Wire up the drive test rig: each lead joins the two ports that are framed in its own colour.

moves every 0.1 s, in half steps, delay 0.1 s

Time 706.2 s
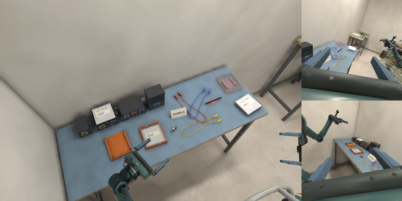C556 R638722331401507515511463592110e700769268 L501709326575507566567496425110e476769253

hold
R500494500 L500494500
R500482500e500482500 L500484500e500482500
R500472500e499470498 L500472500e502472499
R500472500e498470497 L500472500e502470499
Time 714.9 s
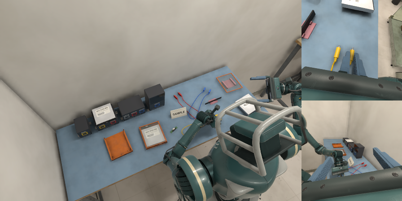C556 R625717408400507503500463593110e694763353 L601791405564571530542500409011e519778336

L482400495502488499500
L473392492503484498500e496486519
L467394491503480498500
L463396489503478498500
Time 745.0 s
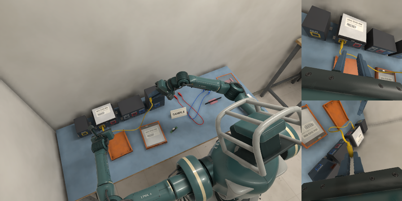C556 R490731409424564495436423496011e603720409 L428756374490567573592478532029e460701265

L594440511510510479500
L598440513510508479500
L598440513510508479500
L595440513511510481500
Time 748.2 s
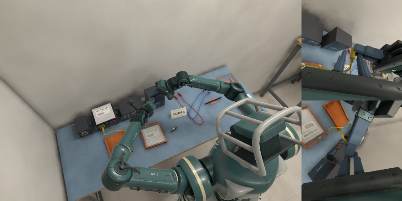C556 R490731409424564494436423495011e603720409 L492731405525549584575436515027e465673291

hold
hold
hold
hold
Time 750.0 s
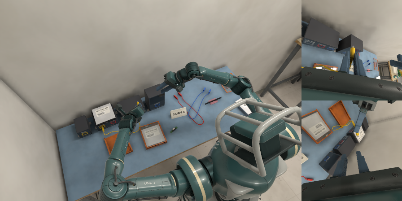C556 R503718410428569497431428499026e611712412 L475734399517553583580443519011e460684281

R548520532495508486500 L441512480500498510500
R575536553495514479500 L404518466497496514500
R581552563494514477500 L394522461494494516500
R580562562495514479500 L393520463495494518500
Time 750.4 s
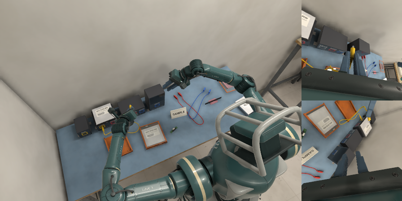C556 R516724419437577500423437507023e619713415 L458737393510555583584451522011e459696273

R579564563495514479500 L393520463495494518500
R579562563495514479500 L392522462495494518500e500542478
R579562563495512479500 L389520461495494518500
R579562563495512479500 L392520462495494518500
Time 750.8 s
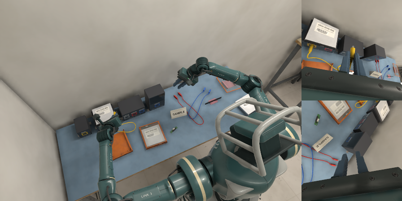C556 R532737432449586503415449516023e629716416 L436741385500558581589462527011e458706268

R579564563494514477500 L392520462495494518500
R577562561495514479500 L392524462495494518500
R579560560495514479500 L393530463496492519500
R580562562495514479500 L396540464496492519500
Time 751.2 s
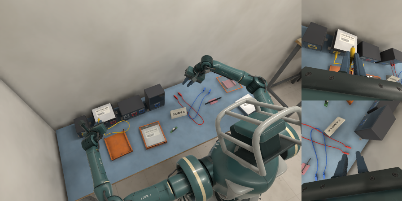C556 R549751445463593504411463527023e637719416 L413746377489560579591475532011e458713269

R577560561495512479500 L404552468496494519500
R579562563495512479500 L414570473496494519500
R580562562495514479500 L432588481496492519500
R580562562495514479500 L447596485495492518500
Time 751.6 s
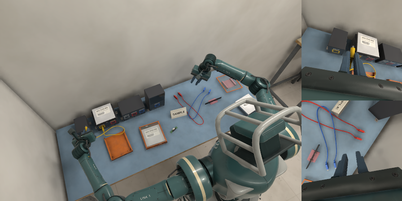C556 R565763458477597503409478536023e640721416 L395759371477560577592488536011e458728272

R580562562495514479500 L457602490495494518500
R579560560495514479500 L466596496496496515500
R575558558495512479500 L479586502498496511500
R569552552497510481500 L488572503
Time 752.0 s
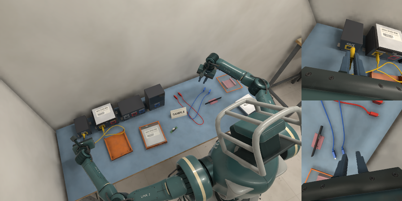C556 R582776471493600501411493545023e638723416 L388779370469559574592499540011e460740277

R552540537498508487500 L494560506499498503500
R533524524499506491500 L496544505
R515510512 L499524503
R502502503
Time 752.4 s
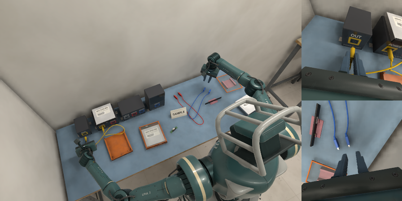C556 R590782476500600499413500549023e634724416 L387789371468559574592500540011e461745281

R500500500
hold
L499498506
L494498516500502500500
L491500523
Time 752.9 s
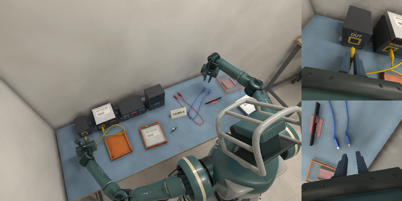C556 R590782476500600500413500549023e635724416 L387789371468559574592500540011e461746283

L493500522
L496500515
L495498511
L497500509
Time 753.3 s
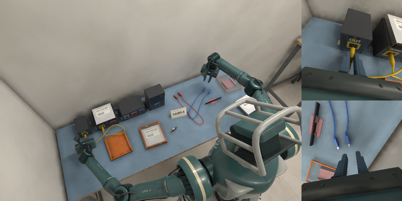C556 R590782476500600500413500549023e635724416 L386789375468559574592500540011e461747287

L498500508
hold
hold
L495500513
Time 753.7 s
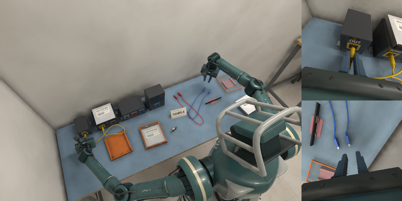C556 R590782476500600500413500549023e635724416 L385789375468559574592500540011e461747288

L492500520
L491500523501500502500
L489500527
L491500526
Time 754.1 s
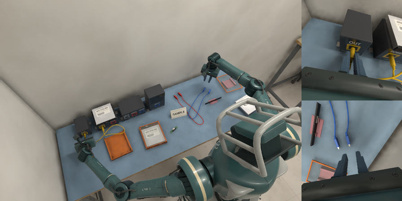C556 R590781476500600500413500549023e634724416 L385789377469560574592500539011e461747291

L491500523
hold
hold
L492500517
L496500512
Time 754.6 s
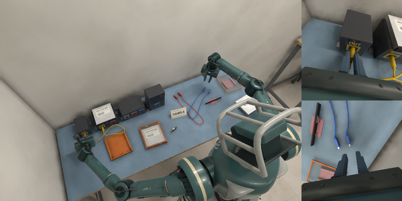C556 R590781476500600500413500549023e635724416 L385789377469560574592500539011e461747291

L499500506
L501500502
L503500501
hold
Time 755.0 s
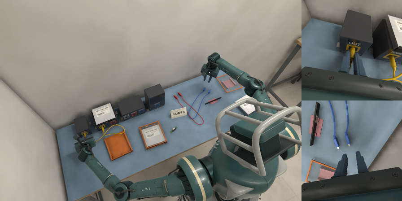C556 R590782476500600500413500549023e635724416 L385789377468559574592500540011e461747289

hold
hold
L502500499
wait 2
L503500498500500500515
hold
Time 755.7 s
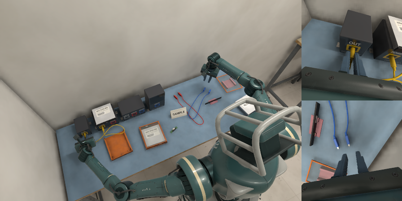C556 R590782476500600500413500549023e635724416 L385789377468559574592500540015e461747289

hold
hold
R497508492 L502488492
R495520475 L508470476
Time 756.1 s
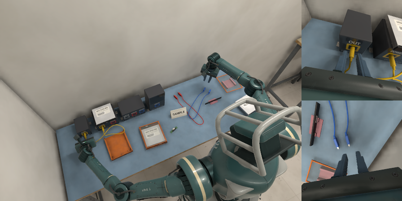C556 R589782476500600500413500549023e635724416 L385788376468559574592500540026e461746288

R496536469502498499500 L515446458500502500500
R499548481 L524426446502508499500
R498546494500498500500 L524426450502510499500
R497530499 L523442465500508500500e494430448
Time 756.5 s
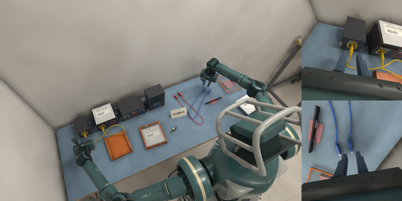C556 R589791471500600500412500548023e638729415 L389775366470558576593500536026e459735273

R500516500 L522458475499508498500e497436463
R500512500 L521462481e500452471
R500512500 L525464483502508499500e507480471
R500518500 L548460496502512499500e516514467
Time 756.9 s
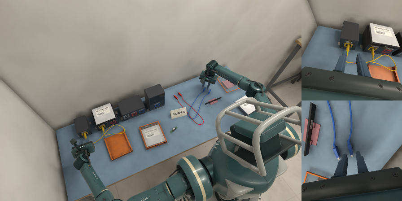C556 R589794471500600500412500548023e638730415 L394766363475558577595500531026e460725266

R500524500 L577456506500514500500e523534463
R500520500 L594454518500514500500
L601460528501514502500
L602466537500514500500
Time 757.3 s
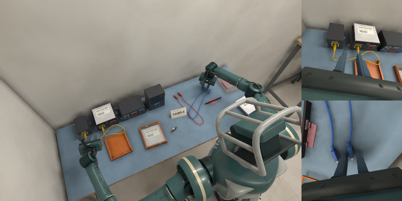C556 R589797471500600500412500548023e637731415 L413758366483558579598500522026e464731260

L603470539502514499500
L603472539502514499500
L605474538502514499500
R500500500 L605474538500516500500
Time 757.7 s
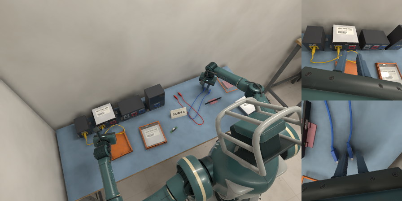C556 R589797471500600500412500548023e637731415 L434752374490558581599500512026e464731259

L605478538500516500500
L605480538502514499500e486466515
L608482538502514499500
L608484538500516500500
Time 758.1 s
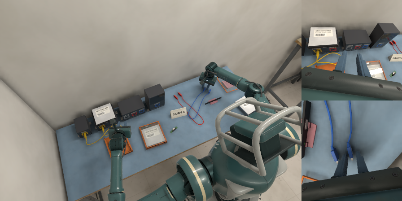C556 R589797471500600500412500548023e637731415 L456748382499558582600500502026e461724262

L608486538500516500500
L607488537502514499500
L603488534502514499500
L585490529500512500500
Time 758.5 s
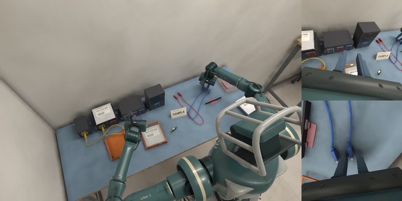C556 R589797471500600500412500548023e637731415 L478745390507557582600500492026e457709272

L562492521499508498500e493452543
L535496513501504497500e496482522
L512498504e500496510
hold
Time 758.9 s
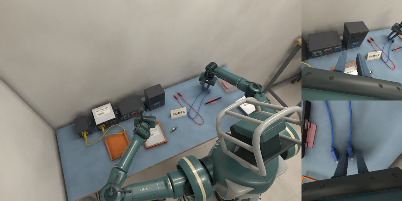C556 R589798471500600500412500548023e637731415 L487745393510557581599499488026e456703278

hold
hold
R500500500500500500477
hold
hold
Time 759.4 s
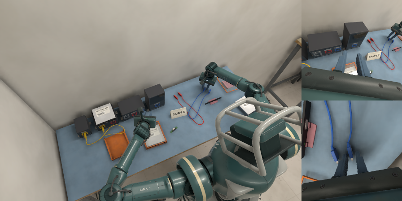C556 R589797471500600500412500548012e637731415 L487744393510557581599499488026e456703278

hold
hold
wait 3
R500476500 L518492505497504495510
R499450498501500502500 L539482512494506487500
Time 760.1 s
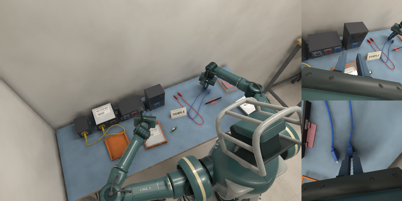C556 R589797471500600500412500548008e637731415 L487744393511557581599499488026e456702278

R495420496504498509500 L559470520493510478500
R490406492506498516500 L574464525491512472500
R485396488509498520500 L583460526490512471500
R482396483511496524500 L586460527487512470500
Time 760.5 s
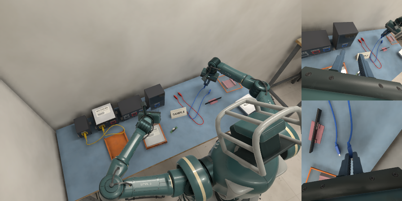C556 R587780470493600504412492547008e646724415 L500738397526559576597482481036e457691288

R479396476512496525500 L585460529487514470500
R473402467512496528500 L584462528489514469500
R464412454512496528500e545496489 L583462526489514469500
R456420443513496530500e543498488 L584460525489512469500
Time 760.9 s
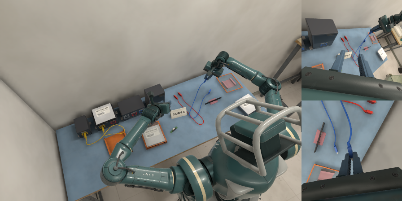C556 R582759465474596513415471543008e657720414 L518730403545558567588460475036e459685301

R450434433513496530500e534504489 L586460527489512469500
R445444426512494528500e529504490 L579464524490512471500
R444454420513494527500 L561472519492510477500e511502548
R442458418512496525500 L542480513494506484500e512494533
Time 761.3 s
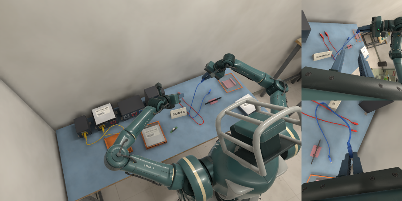C556 R572746450454587520421450536008e664721411 L535722408563552558575441472036e461685313

R443460415511496527500 L523488506499504491500e507494517
R443462415511496527500 L507498503499502496500
R442460418512496525500 L498500501
R445464422511496524500
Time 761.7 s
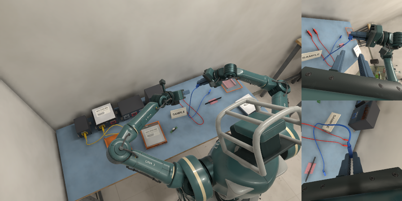C556 R560737433438574526432433529008e664722411 L539720409567549555571436471036e462685315

R459472439508496519500
R471480457505498514500
R485488478503498508500
hold
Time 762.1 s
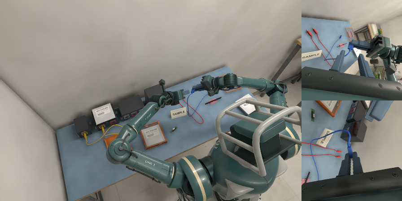C556 R552732421429565528440424524008e661723412 L539720409567549556571436471036e462685315

hold
hold
hold
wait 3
L514512510
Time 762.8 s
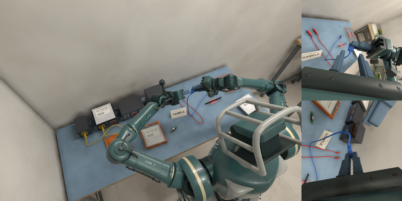C556 R552732421429564528440423524008e661723412 L539720409567549556571436471036e462685315

L528526517
L540536524
L540536524501500502500
L535532523
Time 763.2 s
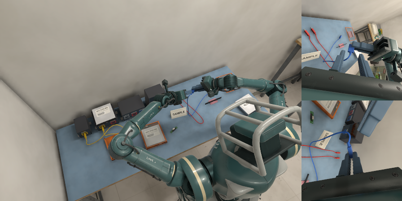C556 R552732421429564528440423524008e661723412 L545726413567549555571436471036e466683323

L527524518
L520518515
L518514512
L513510508
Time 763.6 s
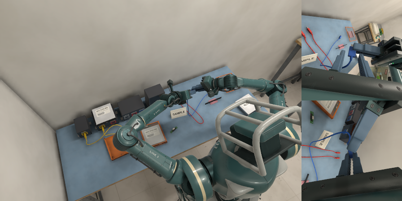C556 R552732421429564528440423524008e661723412 L551730416567549556571436471036e469683329

hold
hold
L499498498500500500464
hold
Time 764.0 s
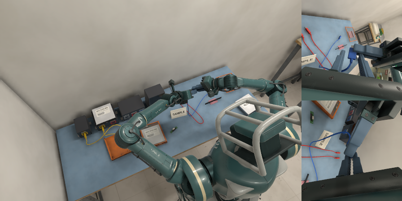C556 R552732421429564528440423524008e661723412 L552731417567549556571436471036e469683330

hold
hold
hold
hold
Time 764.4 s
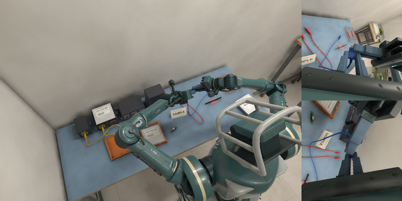C556 R552732421429564528440423524008e661723412 L552731417567549556571436471019e469683330

hold
hold
R500500500500500500515
hold
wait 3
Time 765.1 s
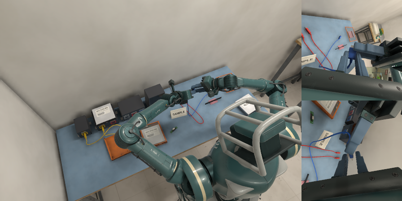C556 R552732421429564528440423524023e661723412 L552731417567549556571436471019e469683330

hold
R509492496
R524478489
R539458483
R551440480
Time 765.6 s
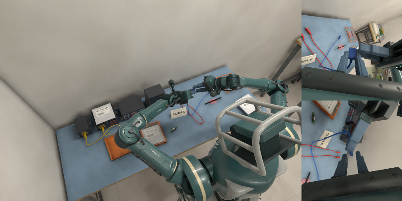C556 R556727419429564528440423524023e664720411 L552731417567549556571436471019e469683330

R547434480 L497496499502500503500
R538444484 L489490498505502511500
R520464491 L481480496509502520500
R508484494 L471470493513502527500
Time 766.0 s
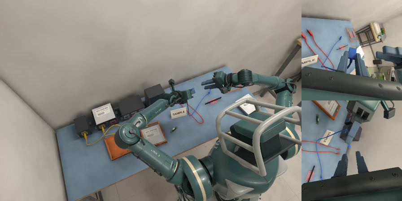C556 R564716416429564528440423524023e669715409 L550729417564552557576443468019e470679328

R502496499 L468464492514504532500
L464464493514504534500
L464464493514504534500
L466464492515504533500e513466465
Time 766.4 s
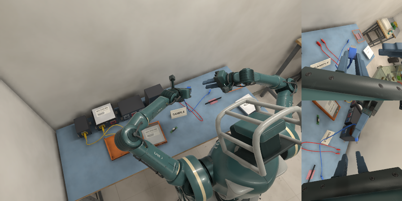C556 R564715416429564528440423524023e669715409 L543722415552560561585466461019e474668321

L466462492516504535500e508474466
L468462492516504535500e505480468
L474464491514504532500e503486472
L482470491510502525500e497494478
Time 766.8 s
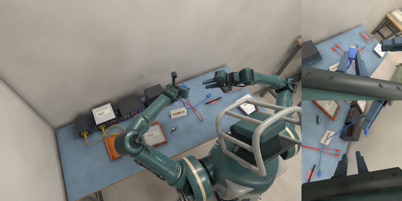C556 R564715416429564528440423524023e669715409 L536714413539563567589492456019e475664314

L485468488507502517500e488506482
L488464486503504508500e480516482
L492462481501504502500e482516481
L497462478500504500500
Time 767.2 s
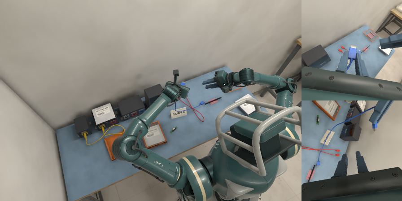C556 R564715416429564528440423524023e669715409 L534707410535564568589500454019e472666310

L505462475500504500500
L510464472500506500500
L514468467500506500500
L516474463
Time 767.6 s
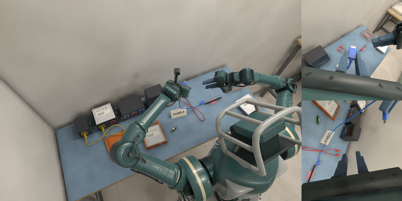C556 R564715416429564528440423524023e669715409 L535700404538564567587500451019e471666306

L523476458500504500500
L525480454500506500500
L526484453
L526488453499504498500
